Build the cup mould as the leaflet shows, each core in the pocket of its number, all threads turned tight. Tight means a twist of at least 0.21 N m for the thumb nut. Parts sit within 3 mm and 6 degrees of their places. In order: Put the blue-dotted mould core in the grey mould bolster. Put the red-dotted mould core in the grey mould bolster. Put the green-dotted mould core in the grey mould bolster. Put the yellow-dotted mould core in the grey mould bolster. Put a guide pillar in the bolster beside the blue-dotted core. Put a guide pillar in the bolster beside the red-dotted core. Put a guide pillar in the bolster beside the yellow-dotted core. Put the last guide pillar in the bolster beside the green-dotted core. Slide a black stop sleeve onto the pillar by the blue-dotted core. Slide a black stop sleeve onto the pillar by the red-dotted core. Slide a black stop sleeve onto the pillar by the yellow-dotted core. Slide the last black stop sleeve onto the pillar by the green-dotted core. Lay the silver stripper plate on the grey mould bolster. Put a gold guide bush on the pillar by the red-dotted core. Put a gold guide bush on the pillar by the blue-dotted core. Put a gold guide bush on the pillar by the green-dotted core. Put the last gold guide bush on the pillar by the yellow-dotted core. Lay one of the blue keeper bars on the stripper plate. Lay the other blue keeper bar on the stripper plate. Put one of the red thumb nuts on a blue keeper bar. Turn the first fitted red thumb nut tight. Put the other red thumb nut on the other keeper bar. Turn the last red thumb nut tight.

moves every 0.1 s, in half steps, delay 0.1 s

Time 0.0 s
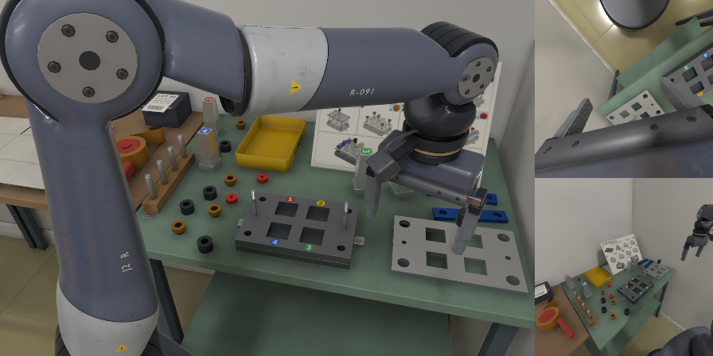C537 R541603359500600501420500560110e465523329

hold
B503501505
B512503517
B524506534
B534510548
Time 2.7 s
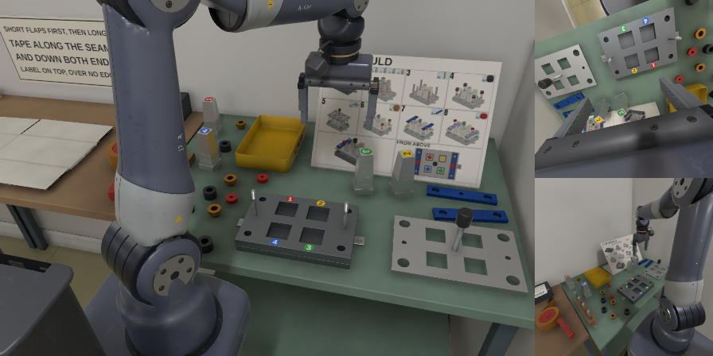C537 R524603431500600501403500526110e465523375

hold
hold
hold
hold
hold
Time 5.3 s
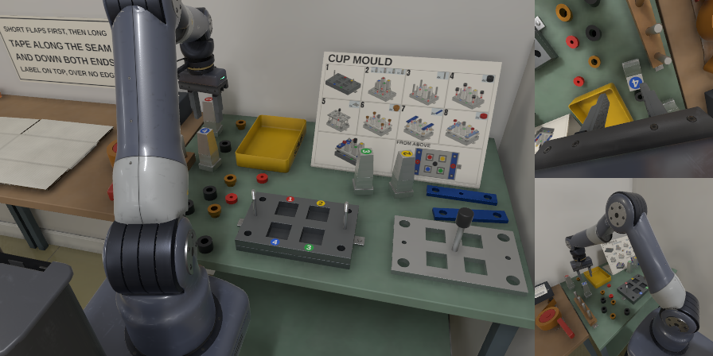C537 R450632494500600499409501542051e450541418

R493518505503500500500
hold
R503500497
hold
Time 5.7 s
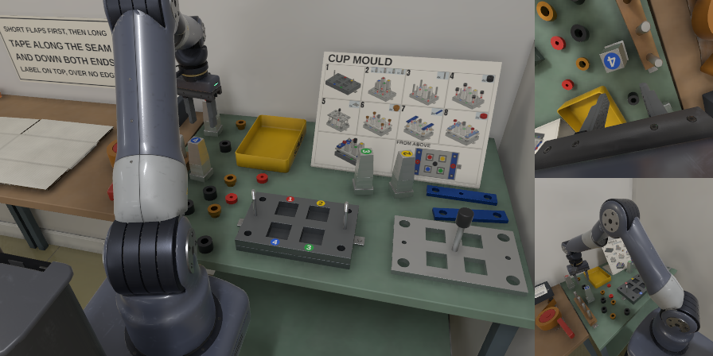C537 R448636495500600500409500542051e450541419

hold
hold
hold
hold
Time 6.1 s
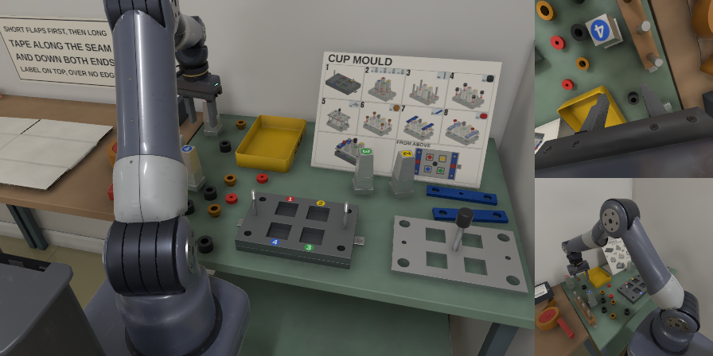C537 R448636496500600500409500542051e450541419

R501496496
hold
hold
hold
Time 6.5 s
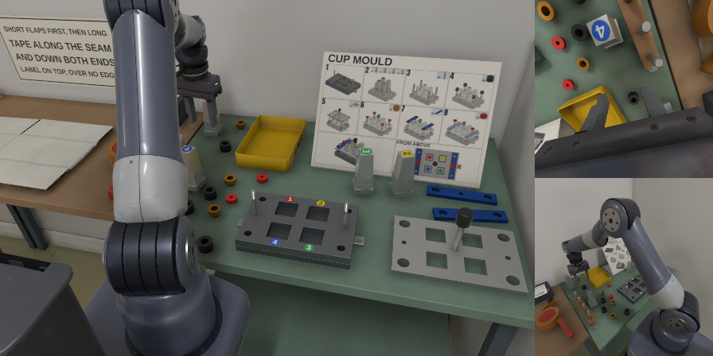C537 R448636495500600500409500542051e450541419

R498486493
R495472485
R486476460500496500500
R475488433500492500500
R470496421500492500500
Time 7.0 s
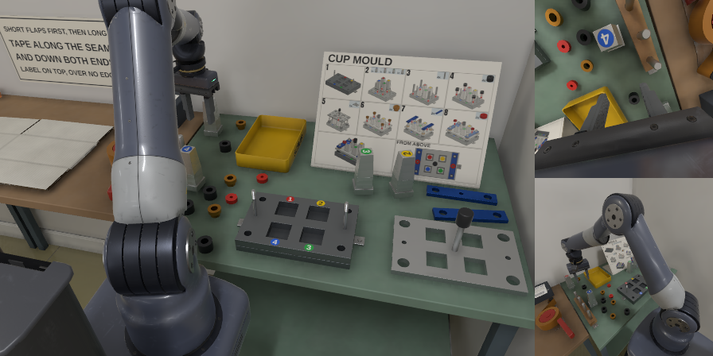C537 R446632489500600500409500541051e448536411

R471502422500494500500
R478510439499494501500
R486516460
R494516483500498500500
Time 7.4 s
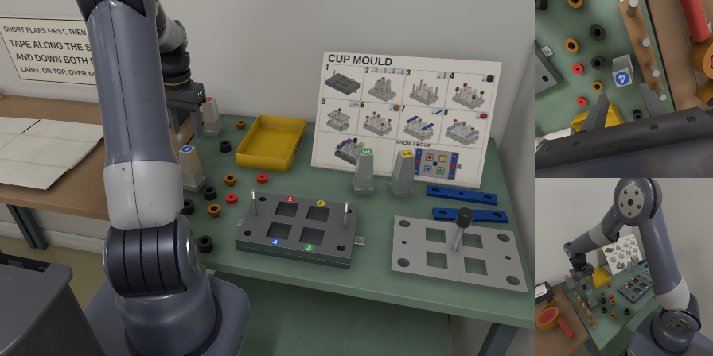C537 R440633475500600500407500536051e447531403

R498512496
R501506499
R501502499
hold
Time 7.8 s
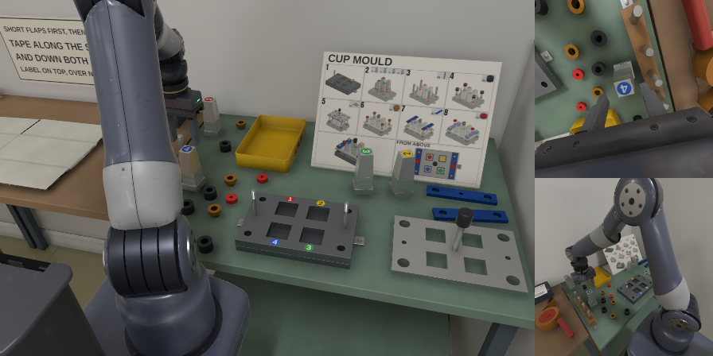C537 R440636474500600500407500536051e447531403

hold
R501518499499502501500
R501540499
R501556499501502501500
R501558499
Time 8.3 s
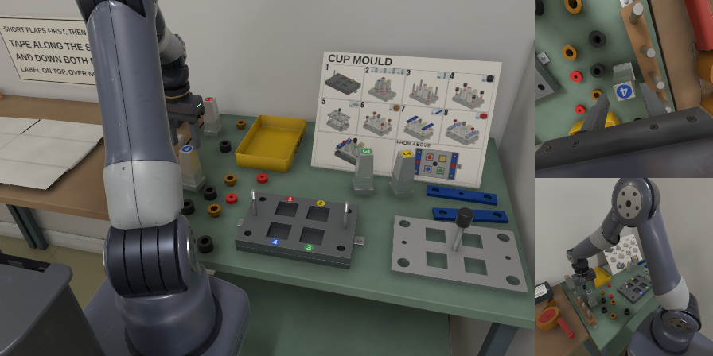C537 R440642474500600499407500537051e446533407

R501542499
R501524499500500500500
R500510497
hold
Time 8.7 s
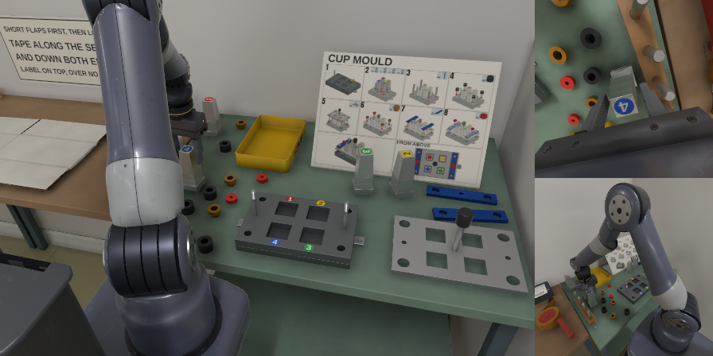C537 R440650474500600500407500537051e446536411

hold
R501498499500500500460
R501498499500500500460
R501498499500500500460
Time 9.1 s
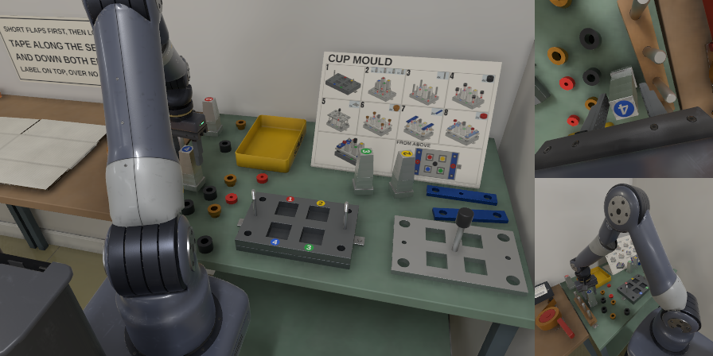C537 R440650474500600500407500537042e446536411

R501498499500500500463
hold
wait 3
R504480496
R508458491
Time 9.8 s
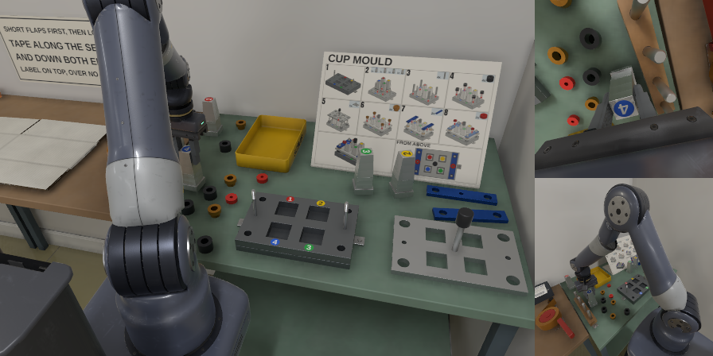C537 R440650474500600500407500537034e446535410

R523438478
R539426460500498500500
R552422450500496500500
R557426444500496500500
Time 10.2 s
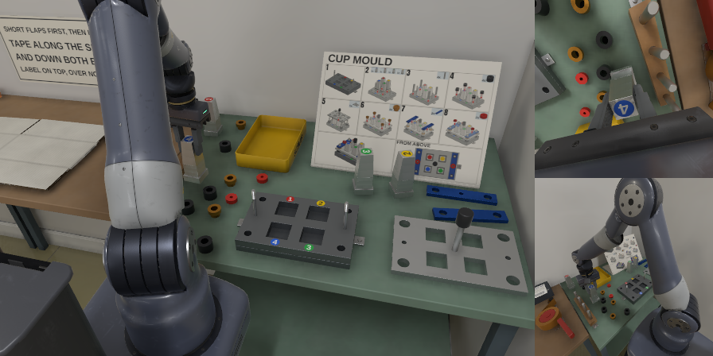C537 R446637468500600500407500536034e450528397

R561436439500496500500
R564444437500496500500
R569454431500496500500
R574464429500496500500
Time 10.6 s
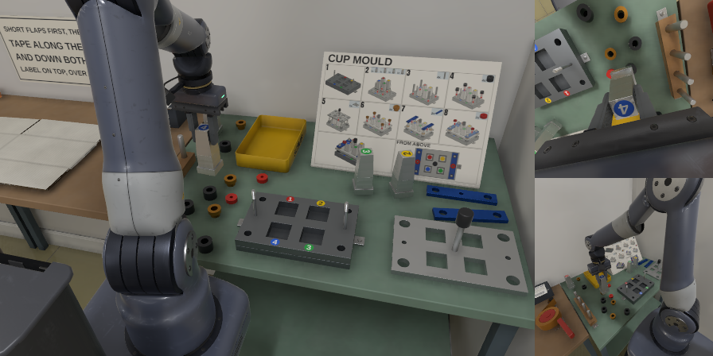C537 R459624455499600500406499533034e453523380

R574474429500496500500
R575480428499496499500
R575484428499496499500
R576486426499496499500
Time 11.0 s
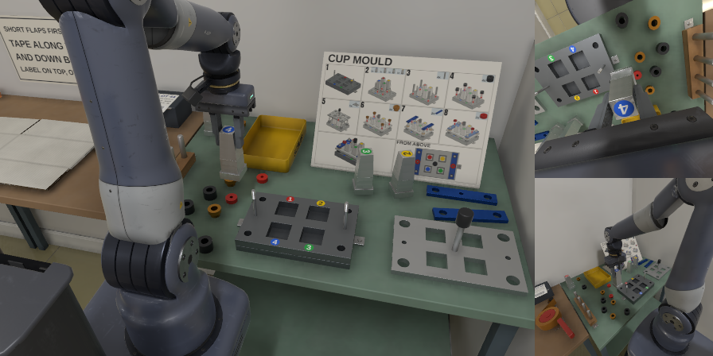C537 R475619440499600500405499530034e453521368

R572498428500496500500
R569516431500496500500
R559546442499496499500
R542570460499496499500
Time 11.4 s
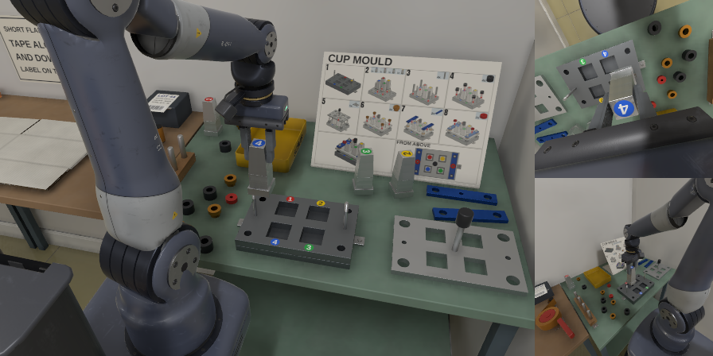C537 R490621425499600500404499528034e452521364

R525574476
R509562490
R503540497
R500520500
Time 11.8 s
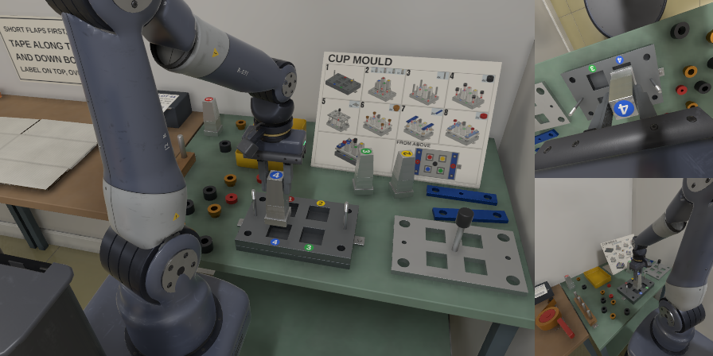C537 R495636421500600500404500526034e457522371

R500506500
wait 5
R500498500
hold
hold
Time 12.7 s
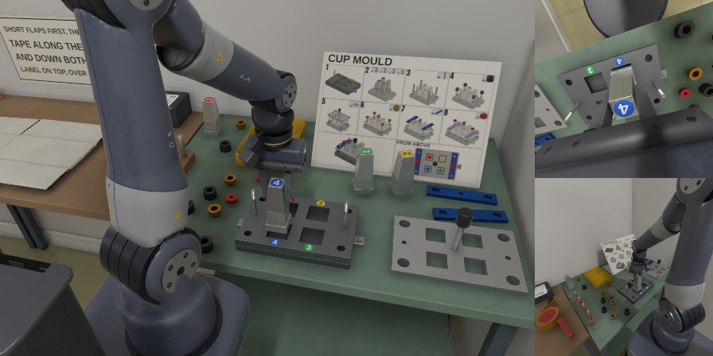C537 R495638421500600500404500526034e458522372

R500496500
hold
R500502500
R501512499
R500518497
R500518497
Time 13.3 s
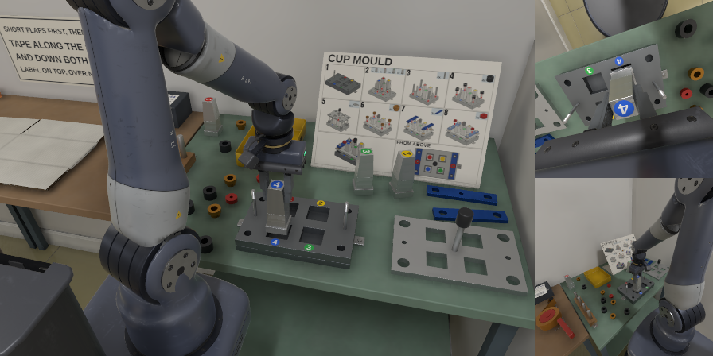C537 R495640421500600500404500526034e459522374

R499516499
R500520500
R500520500
R500514500
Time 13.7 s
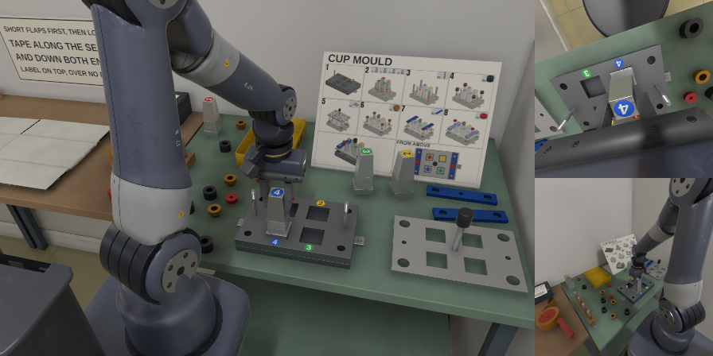C537 R495645421500600500404500526034e462523377

R501506499
hold
hold
R500502500500500500512
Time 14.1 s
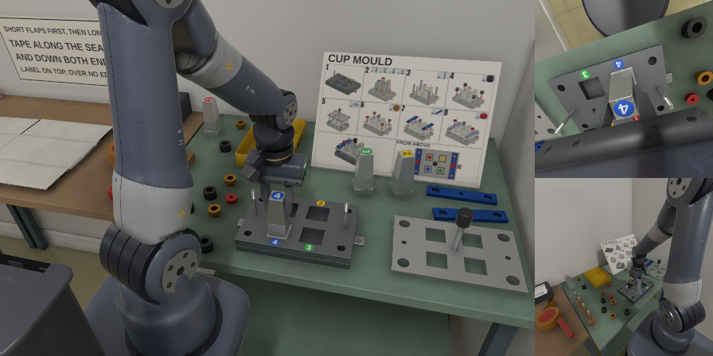C537 R495646421500600500404500526034e463523378

hold
hold
hold
R500488497
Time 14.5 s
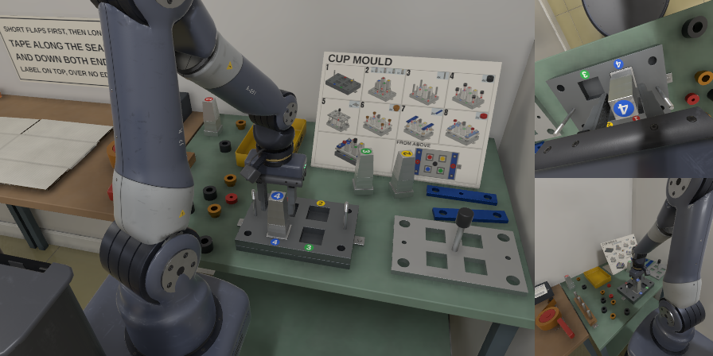C537 R495646421500600500404500526046e463523378

R500468497
R496446507500500500506
R492428523
R482440549503500500500
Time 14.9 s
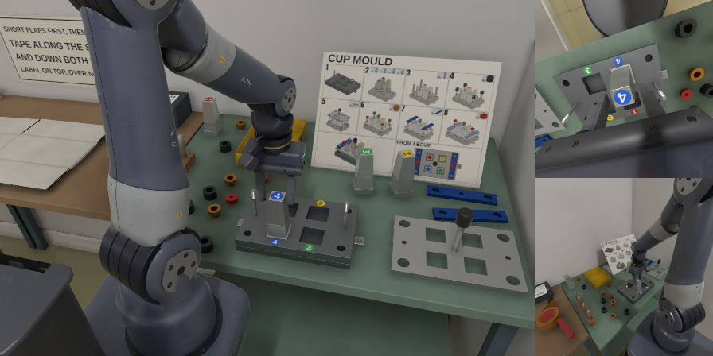C537 R494636423500600500403500526052e457522371

R471470576506500500500
R463494596506500500500
R459500604507500498500
R459502604507500498500
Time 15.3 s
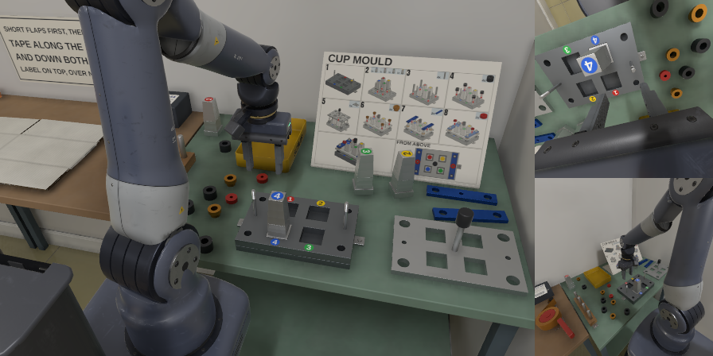C537 R486632442501600504403500526052e458523378

R460500602507500498500
R460500602507500498500
R460500602508500500500
R460502602508500500500
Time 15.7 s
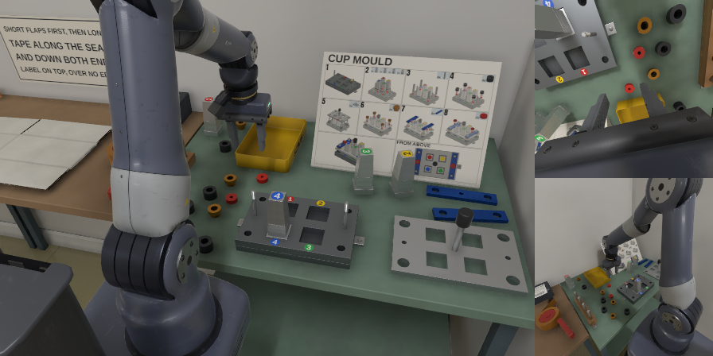C537 R477632464502600508403500526052e458527392

R460500602507500498500
R460500602507498498500
R462500601508498497500
R462500601510500498500
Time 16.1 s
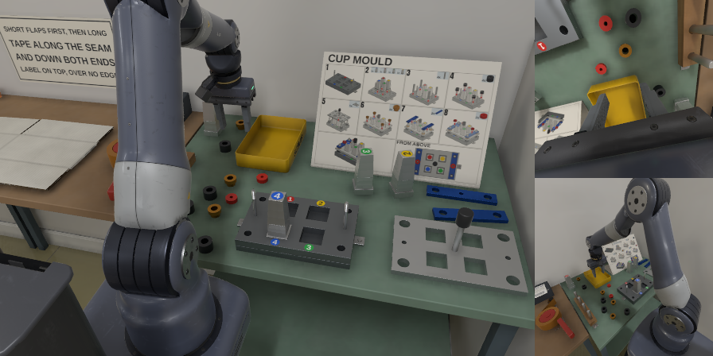C537 R468632487504599513403500525052e457533406

R460500602508500500500
R460498602507500498500
R462498601507500498500
R459498601507500498500
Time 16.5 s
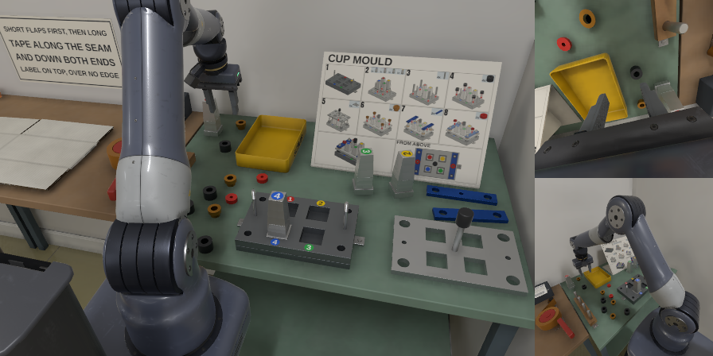C537 R459632509505598518403500526052e453543420

R460500599507500498500
R461500598508500500500
R462498601508500500500
R465502591507500498500
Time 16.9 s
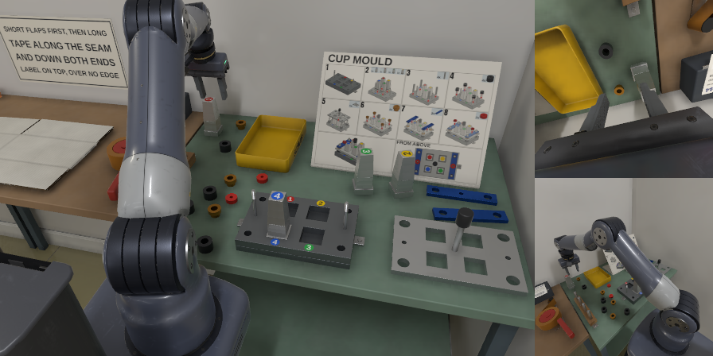C537 R450632531506597522403500526052e449559435

R472510572507498498500
R483512545
R494512519
R499508504
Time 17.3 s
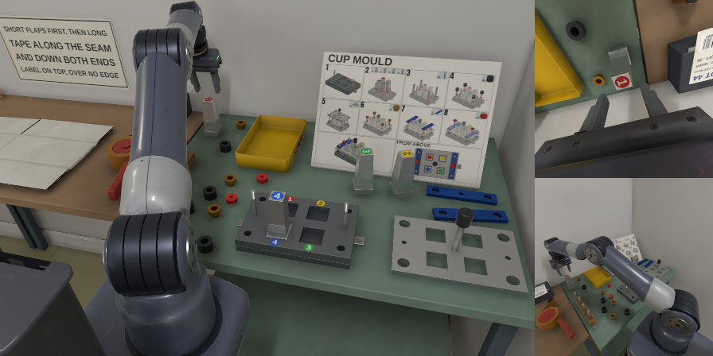C537 R446635542506597524403500525052e447572443

hold
R501498499
hold
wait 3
R501496496
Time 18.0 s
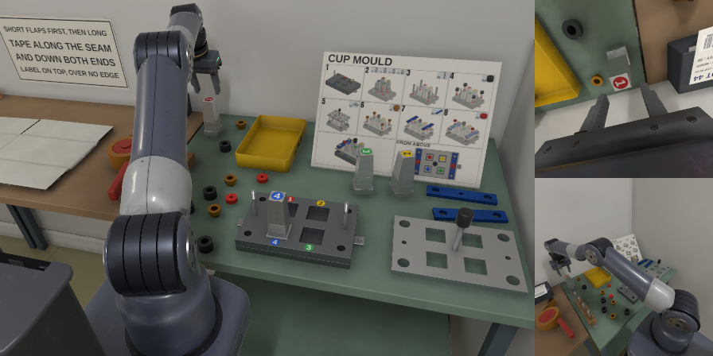C537 R446636542506597525403500525052e447572443

R503496494
hold
hold
hold
R501518496
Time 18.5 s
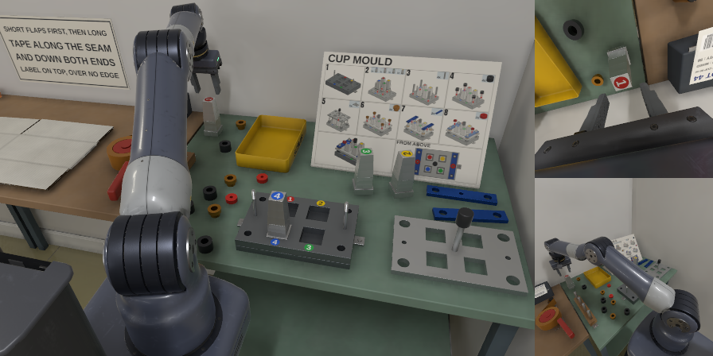C537 R446635542506597525403500525052e447571443

R502540491
R501554493
R501554496
R500542497
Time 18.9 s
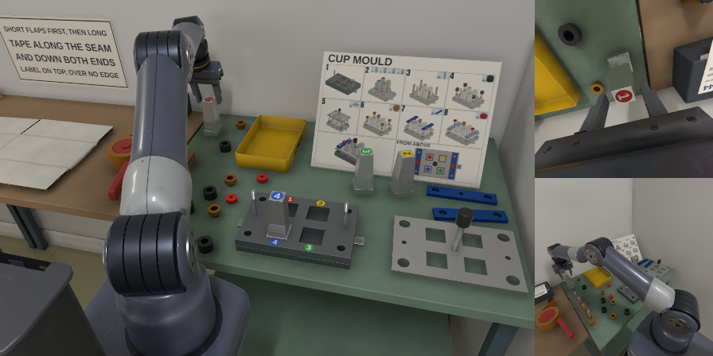C537 R446645541506597525403500525052e447572443

R501526496
R500510497
hold
hold
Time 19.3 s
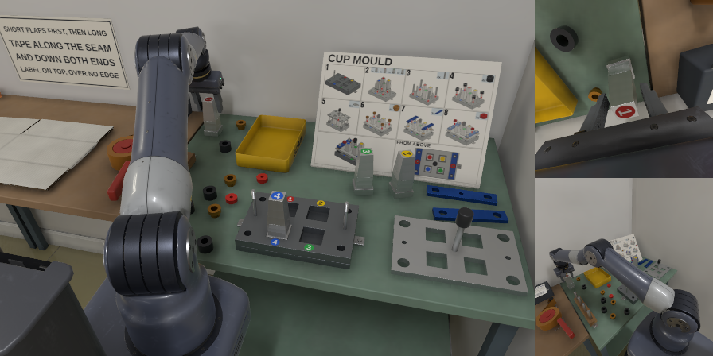C537 R446650541506597525403500525052e447574444

R503498497500500500460
R503498497500500500460
R501498499500500500460
R501498499501500501460
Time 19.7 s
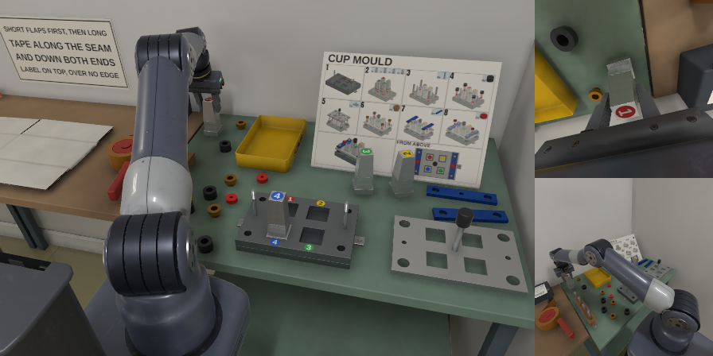C537 R446650541506597525403500525035e447574444

hold
hold
hold
hold
R503478494500502500500
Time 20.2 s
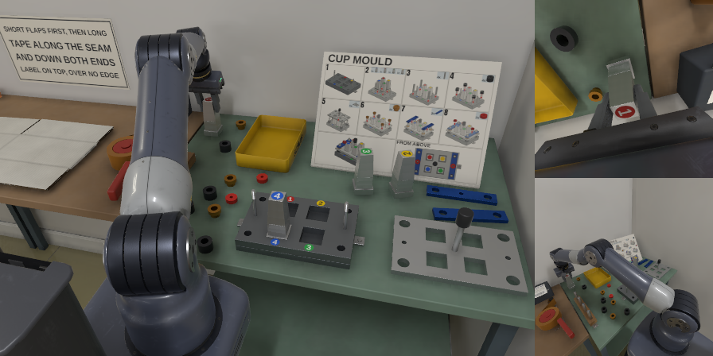C537 R446650541506597525403500525034e447574444

R508458486500506500500
R521444460503518500500
R534442434503528500500
R544444420500534500500
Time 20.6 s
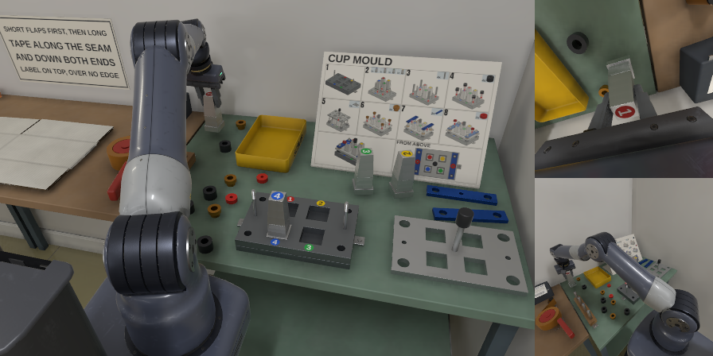C537 R449642535509597525406500534034e447567440

R546452417499536501500
R546460417500536500500
R545464416499536499500
R545472416499536499500
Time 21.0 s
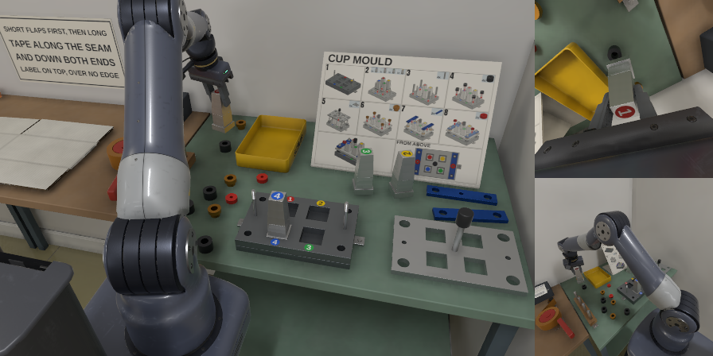C537 R460632516515597521420500560034e451546424

R545478416500536500500
R543484418500536500500
R545490416500536500500
R545496416499536501500
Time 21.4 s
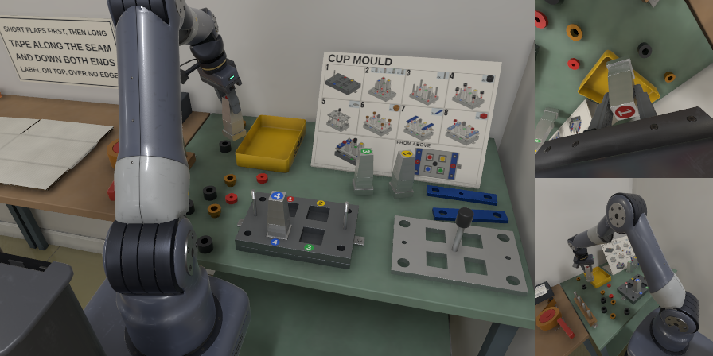C537 R469630498520597516439500580034e454537413

R543498418499536501500
R543500415500536500500
R543502415500536500500
R542502416500536500500
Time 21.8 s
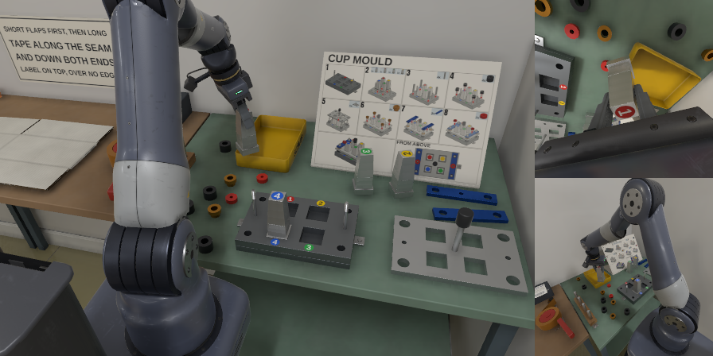C537 R479631480523597510463500593034e456531402

R543502418499536499500
R542502416499536499500
R542502416500536500500
R542502416500536500500
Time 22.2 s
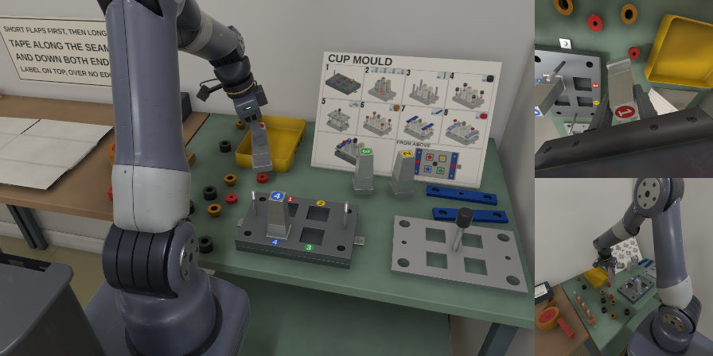C537 R488632462525597503490500599034e458527393

R541502418500536500500
R542502416500536500500
R539502419500534500500
R533508432499528501500
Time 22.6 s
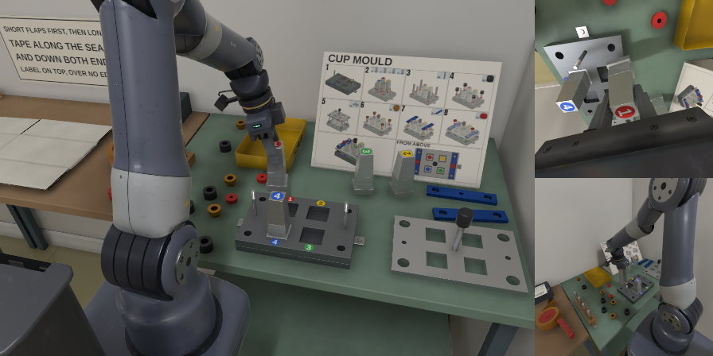C537 R497633445524597496516500599034e460525385

R525516449499520501500
R513518474499512499500
R504512490
R499504499500500500500
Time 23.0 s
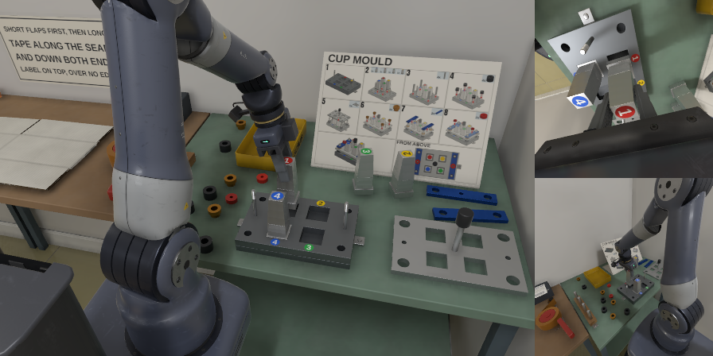C537 R501637438524597493527501596034e461525385

hold
R500498500
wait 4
R499498501
hold
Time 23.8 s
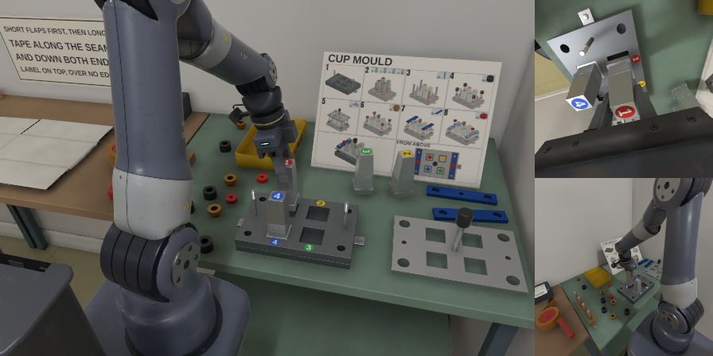C537 R501638438524597493526500596034e461525385

hold
hold
R499506499
R496516499
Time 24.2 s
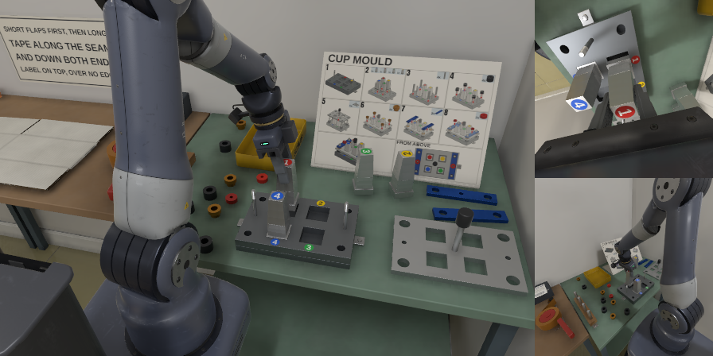C537 R501639438524597493526500596034e461525386

R496518499
R499516499
R499518499
R499522499
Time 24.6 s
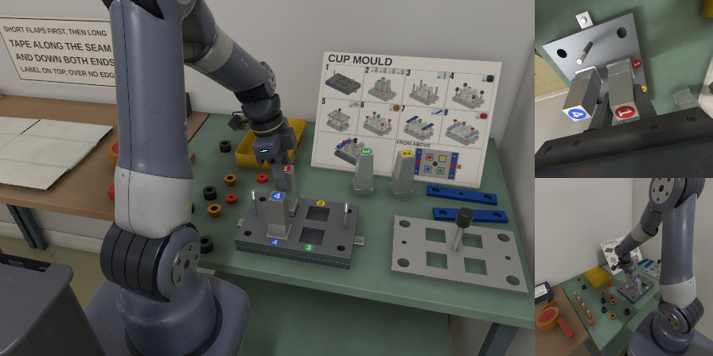C537 R500643438524597493526500596034e463526389

R500520500
R501510499
R500502500
R499500499
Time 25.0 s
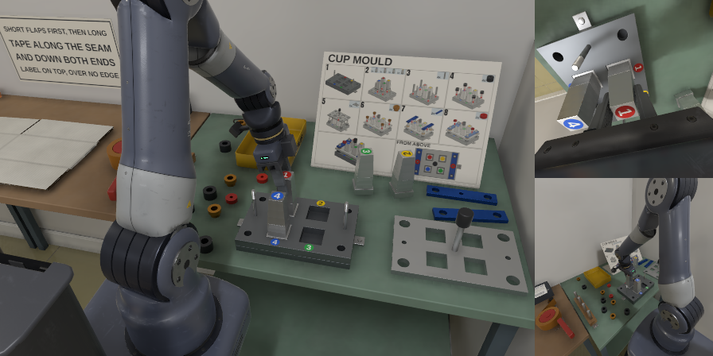C537 R500646438524597493526500596034e464527391

hold
hold
R501502499500500500512
hold
hold
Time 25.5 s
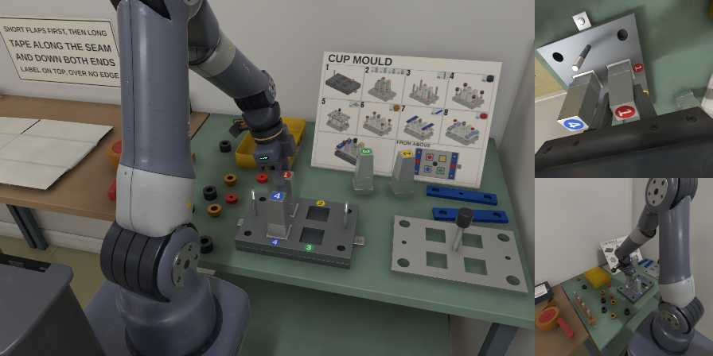C537 R500646438524597493526500596041e464527391

R499500499
R499488499
R501470499
R507448501501500501506
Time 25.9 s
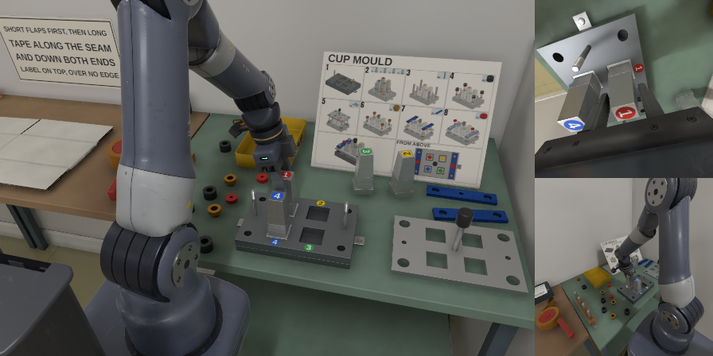C537 R500645438524597493526501596046e463526389

R517428508500498503500
R539436520500494506500
R566468534502490510500
R587494545502488513500
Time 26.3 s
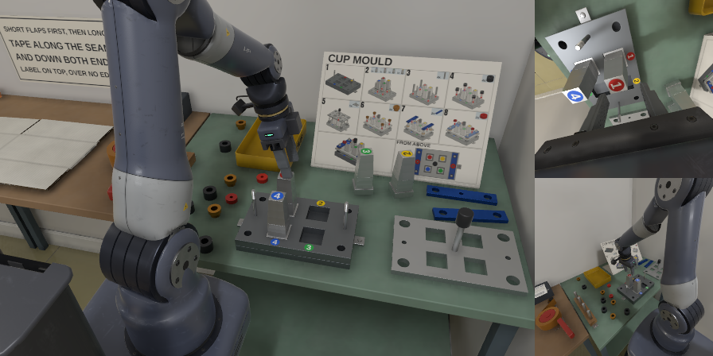C537 R506632442521598495523500597052e464525386

R592502547502488513500
R590502547502486513500
R591500549503486514500
R591500546503488514500
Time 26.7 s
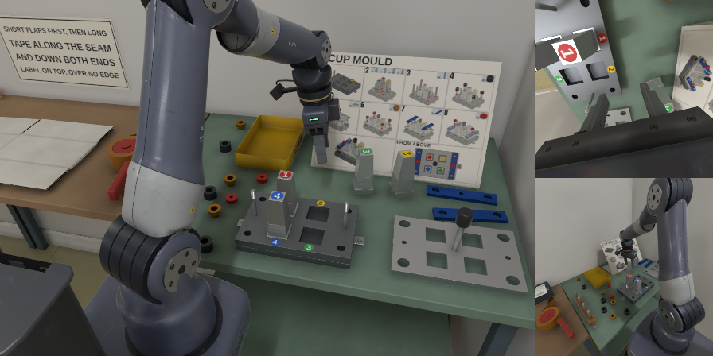C537 R526632453511599497513501599052e478533397

R590500545502488513500
R579504541502488510500
R562510533502490507500
R538514518502494504500
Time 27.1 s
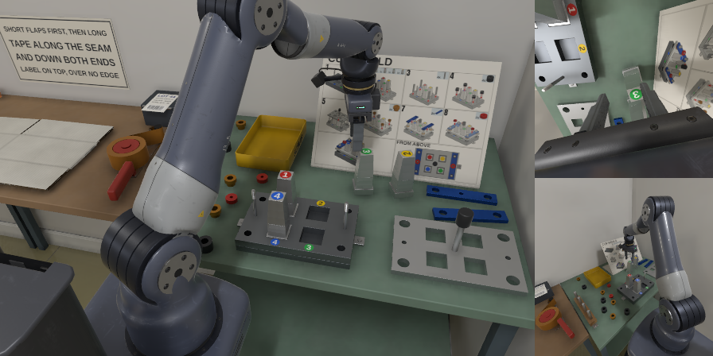C537 R544633462502600499504501600052e491544405

R516516506
R503510500
R499504499
hold
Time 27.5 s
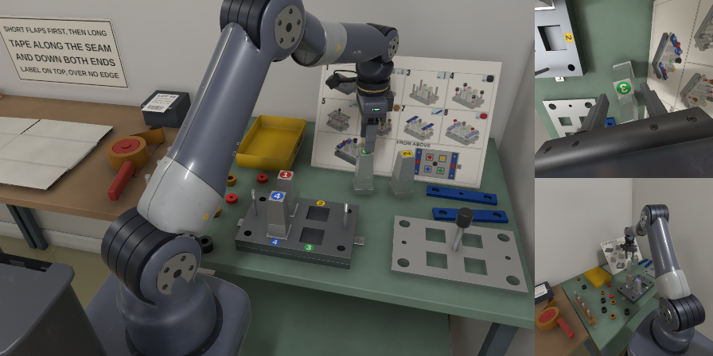C537 R547636464500600500502500600052e494546407

hold
hold
R499518499501502501500
R499540499
R500556497
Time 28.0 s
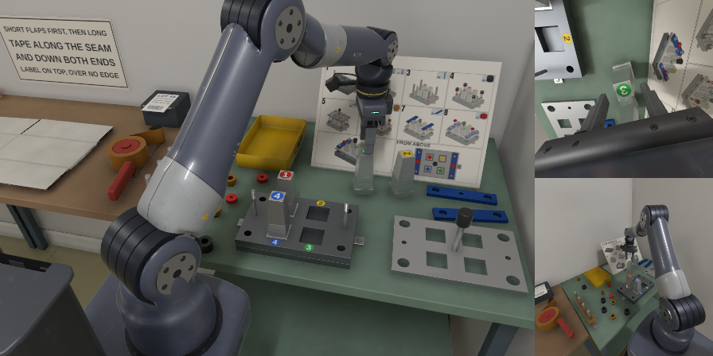C537 R547640464500600500503500600052e495547408

R499556499
R499542499
R499522499
R499510499
